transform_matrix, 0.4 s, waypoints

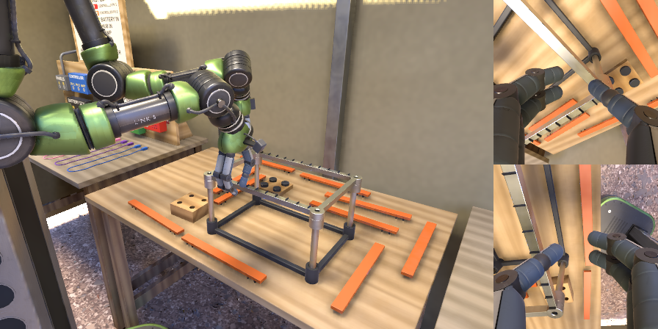R 409 -136 221, 0 0 -100, -86 -51 0, 26, tips 0 -22 146, 12 21 146, -12 21 147. L 513 98 237, 8 -5 -100, 28 96 -3, 26, tips 0 22 145, 12 -21 147, -12 -21 147. Base. Camera 199 -796 557, 31 87 -38, 94 -34 -1
right matrix: 0.513 -0.858 0.003 0.409 -0.858 -0.513 0.004 -0.136 -0.002 -0.004 -1.000 0.221; gripper: 0.026; thumb: 0.000 -0.022 0.146; index: 0.012 0.021 0.146; middle: -0.012 0.021 0.147
left matrix: -0.958 0.277 0.078 0.513 0.274 0.960 -0.052 0.098 -0.089 -0.028 -0.996 0.237; gripper: 0.026; thumb: 0.000 0.022 0.145; index: 0.012 -0.021 0.147; middle: -0.012 -0.021 0.147
base: 0.000 0.000 0.000

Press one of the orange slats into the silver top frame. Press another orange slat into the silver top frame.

right matrix: 0.514 -0.858 0.008 0.377 -0.858 -0.513 0.010 -0.138 -0.004 -0.012 -1.000 0.171
left matrix: -0.879 -0.447 0.168 0.394 -0.466 0.880 -0.095 0.152 -0.106 -0.162 -0.981 0.163; index: 0.012 -0.022 0.146; middle: -0.012 -0.022 0.147
